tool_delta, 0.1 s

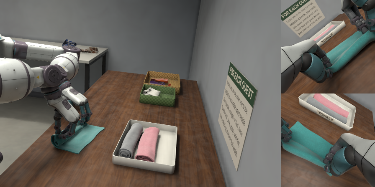R -277 542 974, -29 95 14, 93 32 -20, 0, tips 19 43 153, 30 63 155, 6 64 154. L -241 574 1155, 18 98 -6, -91 19 36, 5, tips 22 -46 152, 30 -71 154, 6 -71 154. Base. Camera 1402, 3 33 94, 100 -9 0

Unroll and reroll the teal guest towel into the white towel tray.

R500500500500500500499t504515496i499489496m501497499 L500499500498500500495t500491497i500506498m500503499 B500500500
